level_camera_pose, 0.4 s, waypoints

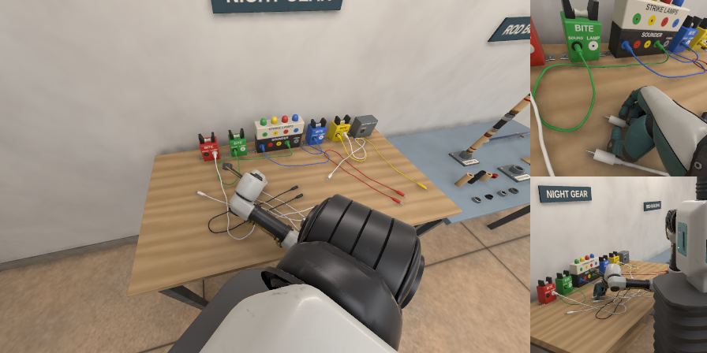R -64 631 486, -34 92 19, 50 1 86, 10, tips 18 29 106, 17 66 108, 7 43 74, -10 40 66, -22 39 60. Base. Head -51 49. Camera 627, 1 76 65, 100 -1 0
R484658372466592519550501586010t500500500i500500500m500500500r500500500l500500500 B500500500 E500500

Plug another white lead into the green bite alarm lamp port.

R484658371466592519550500586004t500504500i500494500l501500500
